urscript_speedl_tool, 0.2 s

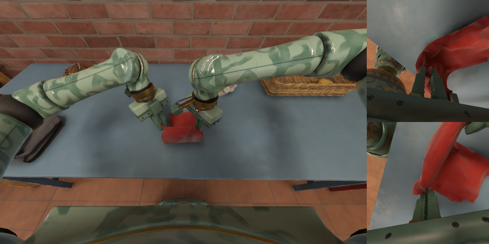R 58 377 232, 0 100 -6, -61 4 79, 2. L -77 374 237, 29 93 -25, 73 -4 69, 12. Base. Head 0 56. Camera 497, 0 83 56, 100 0 0

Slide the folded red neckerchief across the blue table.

speedl(in_tool([-0.068, 0.086, -0.003, 0.21, 0.17, -0.03]), a=5) # right
rq_move(252) # right
speedl(in_tool([0.075, 0.076, -0.029, 0.17, -0.22, -0.07]), a=5) # left
rq_move(241) # left
set_base([0.000, 0.000, 0.00])
set_head([0.00, 0.00])
